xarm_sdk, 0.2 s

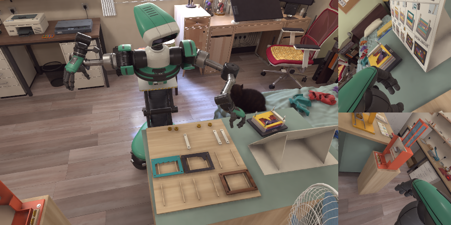R 327 -449 309, 0 0 -100, 76 -65 0, 96, tips 15 -12 123, 21 106 124, 4 106 125, -13 107 122, -28 104 102. L 573 367 83, 0 1 -100, 1 -100 -1, 24, tips 15 -28 125, 24 -67 125, 6 -67 125, -10 -40 66, -21 -39 60. Base. Camera 1336 -154 925, -74 13 -66, 18 98 0
right.set_servo_cartesian([327.2, -449.1, 308.8, -179.9, -0.1, 49.4])
right.set_gripper_position(850)
right.move_thumb(15.0, -12.1, 123.1)
right.move_index(21.1, 105.7, 124.2)
right.move_middle(4.0, 106.3, 125.3)
right.move_ring(-12.5, 106.7, 121.6)
right.move_little(-28.1, 104.4, 102.2)
left.set_servo_cartesian([572.8, 366.9, 83.3, -179.6, -0.2, 0.7])
left.set_gripper_position(212)
left.move_thumb(14.7, -27.6, 124.8)
left.move_index(23.6, -66.5, 125.2)
left.move_middle(5.9, -66.7, 125.3)
left.move_ring(-10.0, -40.2, 66.3)
left.move_little(-21.5, -38.8, 59.8)
base.move(0.0, 0.0, 0.0)

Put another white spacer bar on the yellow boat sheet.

right.set_servo_cartesian([326.9, -449.0, 308.9, -179.9, -0.1, 49.4])
right.move_thumb(14.9, -12.0, 123.1)
left.set_servo_cartesian([577.0, 322.3, 59.0, -180.1, -0.1, -0.3])
left.set_gripper_position(214)
left.move_thumb(14.8, -27.4, 124.9)
left.move_index(23.6, -66.5, 125.5)
left.move_ring(-10.0, -40.4, 66.2)
left.move_little(-21.2, -38.8, 59.9)
